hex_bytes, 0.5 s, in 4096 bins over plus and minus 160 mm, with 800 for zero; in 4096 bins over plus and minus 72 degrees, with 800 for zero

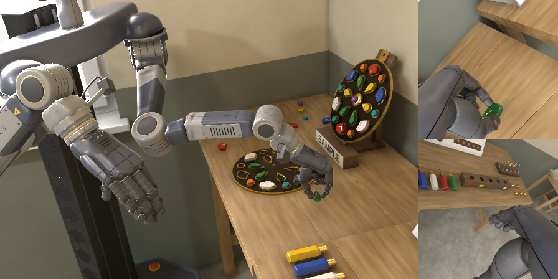R -187 438 632, 0 100 0, 85 0 -53, 96, tips 15 -12 123, 21 106 124, 4 106 125, -13 107 122, -28 104 102. L 195 699 962, 0 100 0, -100 0 7, 5, tips 15 -31 124, 16 -60 125, 6 -44 69, -9 -39 61, -20 -39 55. Base. Camera 752, -6 47 88, 99 12 0

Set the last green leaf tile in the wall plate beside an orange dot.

8008008008008008000008008008008008008008008008008008008008008008004018C77D87FB800349FFF8008008008008008008027FD7CB8028037DA7FC7FF7F3800800800
